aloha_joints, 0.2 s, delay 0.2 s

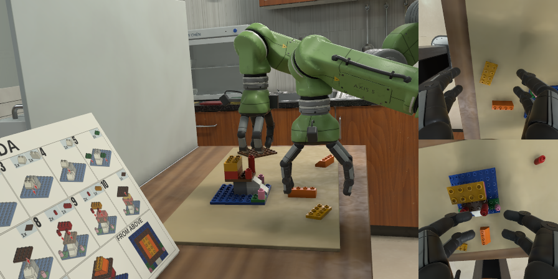R joints -24 7 31 74 123 143 -120, 500 -13 112, 3 1 -100, -3 -100 -1, 50, tips 18 -33 133, 18 33 134, -18 31 133, -18 -31 132. L joints -16 -34 45 98 126 140 -37, 344 123 73, 0 0 -100, 100 3 0, 99, tips 19 58 147, 18 -58 147, -18 -57 147, -18 58 147. Torso joints 772. Base. Camera 234 1015 366, 35 -92 -20, -94 -34 -8
[-0.277, -0.590, 0.780, 1.712, 2.196, 2.451, -0.643, 0.79, 0.019, 0.058, 0.147, 0.018, -0.058, 0.147, -0.018, -0.057, 0.147, -0.018, 0.058, 0.147, -0.419, 0.125, 0.541, 1.294, 2.153, 2.493, -2.099, 0.40, 0.018, -0.033, 0.133, 0.018, 0.033, 0.134, -0.018, 0.031, 0.133, -0.018, -0.031, 0.132, 0.772, 0.000, 0.000, 0.000]

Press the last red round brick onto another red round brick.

[-0.278, -0.589, 0.780, 1.711, 2.196, 2.451, -0.643, 0.79, 0.019, 0.058, 0.147, 0.018, -0.058, 0.147, -0.018, -0.058, 0.147, -0.018, 0.058, 0.147, -0.269, 0.244, 0.467, 1.200, 2.199, 2.438, -2.015, 0.41, 0.018, -0.034, 0.133, 0.018, 0.033, 0.133, -0.018, 0.033, 0.133, -0.018, -0.033, 0.133, 0.772, 0.000, 0.000, 0.000]
